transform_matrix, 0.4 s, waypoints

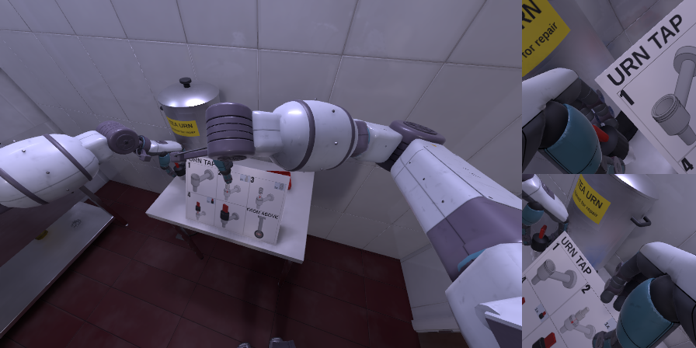R 522 48 333, 5 2 -100, 99 10 6, 41, tips 21 27 153, 33 89 155, 9 88 154. L 697 271 192, -1 0 -100, -79 61 1, 36, tips 21 -28 154, 34 -85 155, 9 -85 155. Base. Camera 140 -10 722, 67 -8 -74, -12 -99 0
right matrix: -0.103 0.993 0.054 0.522 0.995 0.102 0.021 0.048 0.015 0.056 -0.998 0.333; gripper: 0.041; thumb: 0.021 0.027 0.153; index: 0.033 0.089 0.155; middle: 0.009 0.088 0.154
left matrix: -0.613 -0.790 -0.008 0.697 -0.790 0.613 0.001 0.271 0.004 0.007 -1.000 0.192; gripper: 0.036; thumb: 0.021 -0.028 0.154; index: 0.034 -0.085 0.155; middle: 0.009 -0.085 0.155
base: 0.000 0.000 0.000

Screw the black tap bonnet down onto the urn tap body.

right middle: 0.009 0.088 0.155
left matrix: -0.100 -0.995 -0.012 0.697 -0.995 0.100 0.007 0.269 -0.006 0.012 -1.000 0.191; gripper: 0.049; thumb: 0.022 -0.023 0.154; index: 0.034 -0.092 0.155; middle: 0.009 -0.092 0.155
